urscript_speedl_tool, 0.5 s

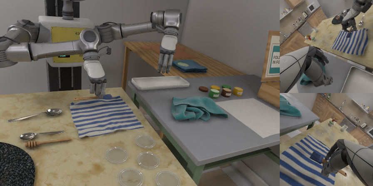R -120 407 762, 0 100 0, 44 0 -90, 3, tips 17 36 123, 19 63 124, 7 49 68, -11 47 60. L 141 305 932, 1 100 8, 11 -8 99, 48, tips 13 -19 134, 25 -82 135, 7 -83 135, -11 -83 132. Base. Camera 1245, 6 44 90, 99 -13 0

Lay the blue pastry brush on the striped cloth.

speedl(in_tool([0.045, -0.008, 0.121, 0.00, 0.01, 0.02]), a=5) # right
rq_move(255) # right
set_thumb([-0.002, 0.000, 0.000]) # right
set_index([0.000, 0.000, 0.000]) # right
set_middle([0.000, 0.000, 0.000]) # right
set_ring([0.000, 0.000, 0.000]) # right
speedl(in_tool([0.000, 0.000, 0.000, 0.00, 0.00, 0.00]), a=5) # left
rq_move(137) # left
set_thumb([0.000, 0.000, 0.000]) # left
set_index([0.000, 0.000, 0.000]) # left
set_middle([0.000, 0.000, 0.000]) # left
set_ring([0.000, 0.000, 0.000]) # left
set_base([0.000, 0.000, 0.000])
